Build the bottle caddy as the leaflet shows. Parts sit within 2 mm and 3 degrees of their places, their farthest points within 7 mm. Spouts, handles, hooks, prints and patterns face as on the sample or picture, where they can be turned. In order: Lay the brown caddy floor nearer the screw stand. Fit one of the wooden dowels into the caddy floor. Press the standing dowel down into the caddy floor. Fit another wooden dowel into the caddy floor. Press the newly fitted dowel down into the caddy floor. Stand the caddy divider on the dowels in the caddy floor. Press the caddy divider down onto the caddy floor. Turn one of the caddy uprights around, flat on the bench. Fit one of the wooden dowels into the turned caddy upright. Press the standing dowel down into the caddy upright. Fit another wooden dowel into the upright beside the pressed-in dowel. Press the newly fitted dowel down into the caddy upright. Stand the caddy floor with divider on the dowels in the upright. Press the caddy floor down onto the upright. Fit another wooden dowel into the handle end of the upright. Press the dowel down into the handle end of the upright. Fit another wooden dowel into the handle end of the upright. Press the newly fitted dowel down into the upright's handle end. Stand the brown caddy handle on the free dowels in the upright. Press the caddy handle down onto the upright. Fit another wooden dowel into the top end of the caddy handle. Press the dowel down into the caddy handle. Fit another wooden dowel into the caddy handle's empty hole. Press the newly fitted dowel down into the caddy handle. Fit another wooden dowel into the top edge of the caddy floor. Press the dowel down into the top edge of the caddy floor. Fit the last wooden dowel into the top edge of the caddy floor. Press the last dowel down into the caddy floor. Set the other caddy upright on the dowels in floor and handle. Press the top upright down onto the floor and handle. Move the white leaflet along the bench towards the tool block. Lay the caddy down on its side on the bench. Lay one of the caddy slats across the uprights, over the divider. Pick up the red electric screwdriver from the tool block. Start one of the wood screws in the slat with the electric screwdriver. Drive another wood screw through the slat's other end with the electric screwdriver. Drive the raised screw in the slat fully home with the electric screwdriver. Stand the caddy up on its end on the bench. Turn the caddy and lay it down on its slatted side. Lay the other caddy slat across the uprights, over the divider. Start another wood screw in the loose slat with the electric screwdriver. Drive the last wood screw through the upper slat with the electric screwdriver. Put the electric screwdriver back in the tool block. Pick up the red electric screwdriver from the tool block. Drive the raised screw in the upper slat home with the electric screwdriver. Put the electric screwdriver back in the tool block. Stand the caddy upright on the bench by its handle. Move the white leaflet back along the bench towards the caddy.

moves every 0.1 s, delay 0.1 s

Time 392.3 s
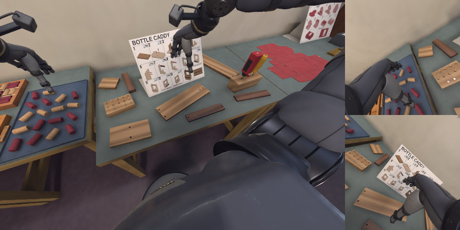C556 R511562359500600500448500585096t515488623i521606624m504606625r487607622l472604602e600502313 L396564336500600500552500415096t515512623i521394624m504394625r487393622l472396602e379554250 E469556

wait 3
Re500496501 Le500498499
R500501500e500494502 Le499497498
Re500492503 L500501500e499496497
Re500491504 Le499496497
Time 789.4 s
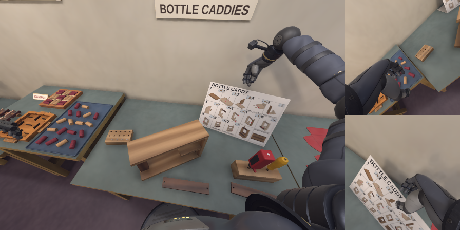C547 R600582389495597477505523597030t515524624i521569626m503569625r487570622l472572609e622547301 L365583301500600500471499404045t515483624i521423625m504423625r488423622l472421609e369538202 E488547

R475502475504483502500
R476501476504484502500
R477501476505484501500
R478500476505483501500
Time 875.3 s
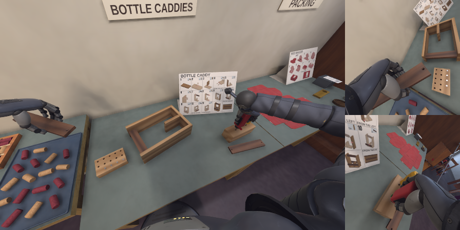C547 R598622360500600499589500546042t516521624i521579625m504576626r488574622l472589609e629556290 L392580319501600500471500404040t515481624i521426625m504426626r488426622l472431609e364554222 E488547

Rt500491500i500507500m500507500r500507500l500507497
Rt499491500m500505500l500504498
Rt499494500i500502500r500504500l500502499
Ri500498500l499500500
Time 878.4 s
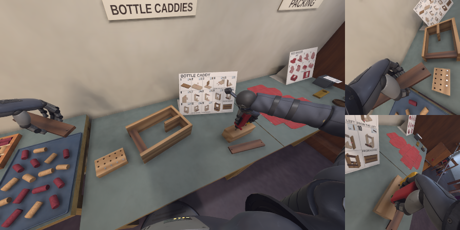C547 R598622360501600499589500546036t516522624i521574625m504572625r487569622l473568609e629556290 L392580319501600500471500404040t515481624i521426625m504426626r488426622l472431609e364554222 E488547

hold
R500497500
R500493500
R500486501
R500480500
R500474500
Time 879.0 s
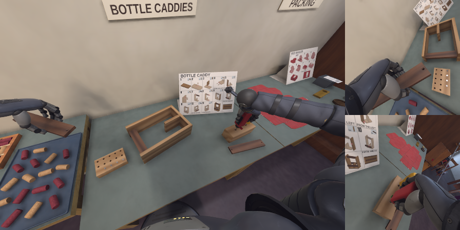C547 R598618360500600499589500546036t516522624i521574625m504572625r487569622l473568609e629555289 L392580318501600500471500404040t515481624i521426625m504426626r488426622l472431609e363554222 E488547

R500472500
R500472500500499500500t501535487r501494499
R499473500500498500500
R496476499500495500500
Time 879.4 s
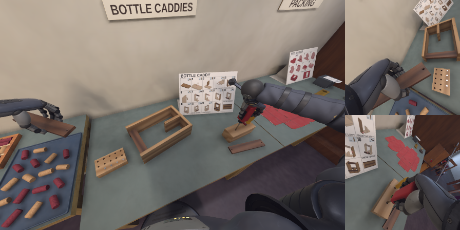C547 R598607361500600499588500547036t516522624i521574625m504572625r487569622l473568609e630553288 L392580319501600500471500404040t515481624i521426625m504426626r488426622l472431609e364554222 E488547

R492479499499491500500
R485483498498487501500
R477486498498484501500
R468488497498482502500
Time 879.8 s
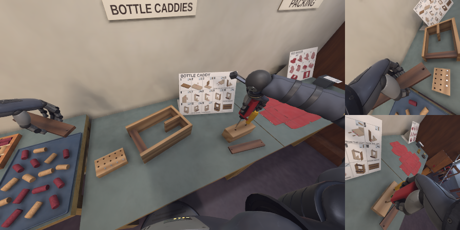C547 R594599360500600497580502559036t516522624i521574625m504572625r488569622l473568609e630552288 L392580319501600500471500404040t515481624i521426625m504426626r488426622l472431609e364554222 E488547

R460490496498482502500
R455491494498482502500e491496515
R451492494499482502500e489494518
R449493493499482502500e486495521 Lt501481496i500510498r500503499
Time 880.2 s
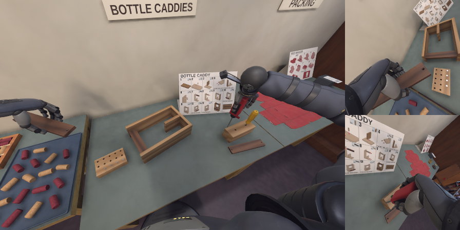C547 R576596358498600494562505579036t516522624i521574625m504572625r488569622l473568609e626551294 L392581319501600500471500404040t515481624i521426625m504426626r488426622l472431609e364554222 E488547

R448494493499482502500e484498523 L500500499
R448495492499482502500e482498524
R448495492499482502500e481496524
R448496491499482502500
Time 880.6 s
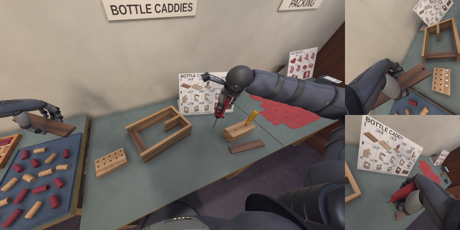C547 R554594355498600493538508592036t516522624i521574625m504572625r488569622l473568609e619549304 L392580318501600500471500404040t515481624i521426625m504426626r487426622l472431609e364554222 E488547

R449496490500482502500
R451496489500482503500
R451496489500482503500
R451497488500482502500t500535487r501493498e475496521
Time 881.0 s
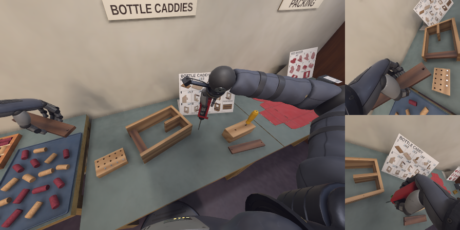C547 R532592351497600491512509599036t516522624i521574625m504572625r488569622l473568609e609549314 L392580318501600500471500404040t515481624i521426625m504426626r487426622l472431609e364554222 E488547

R451497487501481501500
R452496486502481501500
R451496485502482501500
R451497484501482501500
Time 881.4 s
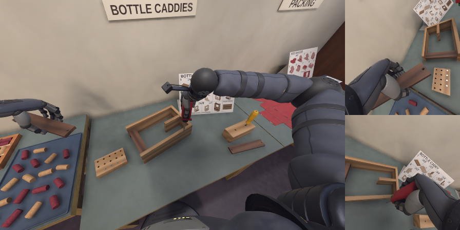C547 R511591345498600492484507598036t516522624i521574625m504572625r488569622l473568609e596548323 L392580318501600500471500404040t515481624i521426625m504426626r487426622l472431609e364554222 E488547

R450497483501482501500e464497517
R451498482502482500500e461495515
R451499481503483500500e460498514 Le500500501
R451501480502483500500e460502512
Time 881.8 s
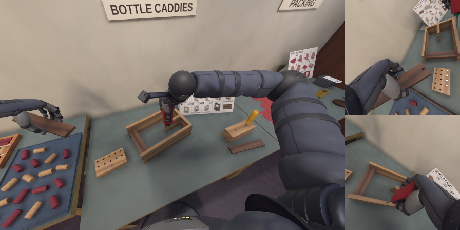C547 R490590338500600494459505591036t516522624i521574625m504572625r488569622l473568609e579547330 L392580318501600500471500404040t515481624i521426625m504426626r487426622l472431609e364554222 E488547

R451502479502483501500e459501509
R452504478502483501500e460503507
R453506477502483500500e460503505
R454508477502483500500e459504502
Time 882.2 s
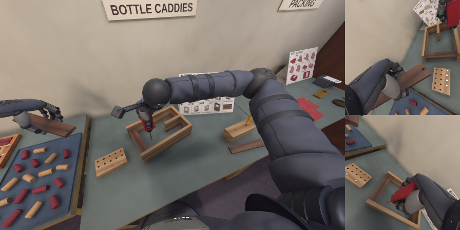C547 R469593329500600497437503578036t516522624i521574625m504572625r488569622l473568609e561549333 L392581318501600500471500404040t515481624i521426625m504426626r487426622l472431609e364554222 E488547

R455511477501484501500e461508500
R457513478501483501500e463510498
R459514479501482502500e468509497
R465517480501482502500 Le500499500
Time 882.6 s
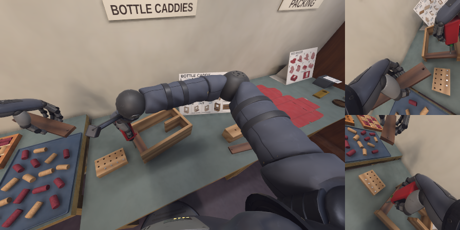C547 R450598320501600499419501559036t516522624i521574625m504572625r488569622l473568609e545552332 L392580318501600500471500404040t515481624i521426625m504426626r487426622l472431609e364555222 E488547

R471518483501483502500
R479517488502484502500
R486516492501486501500
R492510496500490501500
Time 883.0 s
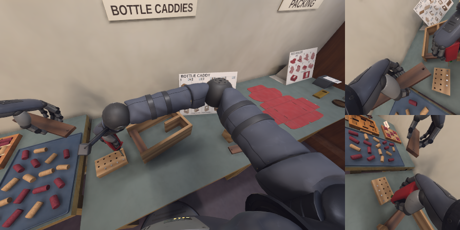C547 R438606313499600501407499537036t516522624i521574625m504572625r488569622l473568609e538557331 L392581318501600500471500404040t515481624i521426625m504426626r487426622l472431609e364554222 E488547

R497506498500494501500
R500502499
Lt499481496
hold
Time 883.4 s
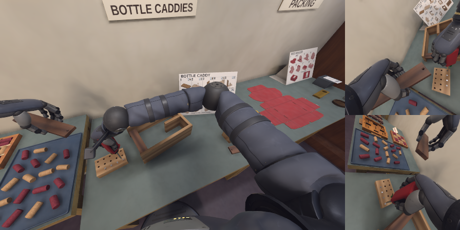C547 R436609313498600501405498530036t516522624i521574625m504572625r488569622l473568609e537558331 L392581318501600500471500404040t515481624i521426625m504426626r487426622l472431609e364554222 E488547

hold
hold
R500501500
R500504501
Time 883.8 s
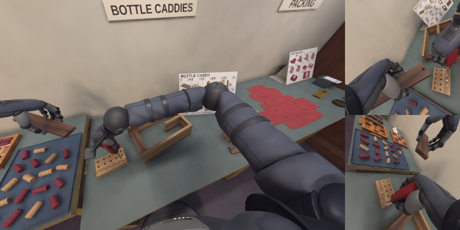C547 R436609313498600500405498530036t516522624i521574625m504572625r488569622l473568609e537559331 L392581318501600500471500404040t515481624i521426625m504426626r487426622l472431609e364554222 E488547

R500506502501500499500
R501507502
R501506501
R500504500
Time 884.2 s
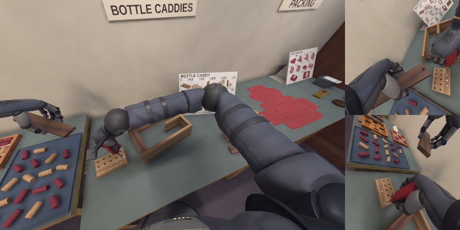C547 R436612313499600501405499530036t516522624i521574625m504572625r488569622l473568609e537560331 L392581318501600500471500404040t515481624i521426625m504426626r487426622l472431609e364554222 E488547

R500503500 Lt500481496m500508497
R500503500
R501504500
R501504500
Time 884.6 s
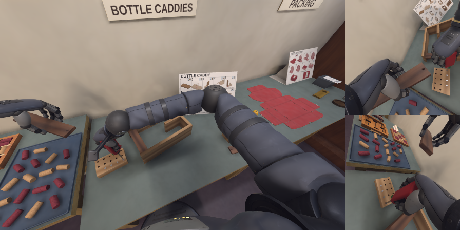C547 R436613314499600501405498530036t516522624i521574625m504572625r488569622l473568609e537561331 L392581318501600500471501404040t515481624i521426625m504426625r487426622l472431609e364554222 E488547

R501505500
hold
hold
hold
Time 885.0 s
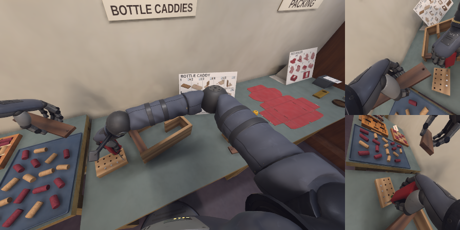C547 R436614314498600501405498530036t516522624i521573625m504572625r488569622l473568609e537561331 L392581318501600500471501404040t515481624i521426625m504426625r487426622l472431609e364554222 E488547

hold
hold
hold
R501501500
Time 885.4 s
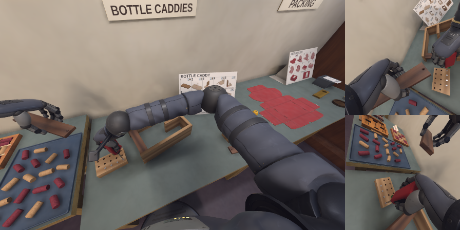C547 R436614314498600501405498530036t516522624i521573625m504572625r488569622l473568609e537561331 L392581318501600500471501404040t515481624i521426625m504426625r487426622l472431609e364554222 E488547

R501498500
R501493500
R500488500
R500483500
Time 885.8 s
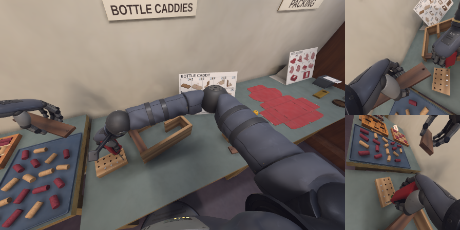C547 R436612313499600501405499530036t516522624i521573625m504572625r488569622l473568609e537560330 L392581318501600500471500404040t515481624i521426625m504426625r487426622l472431609e364554222 E488547

R501482499
R501483499
R500485500
R500488500
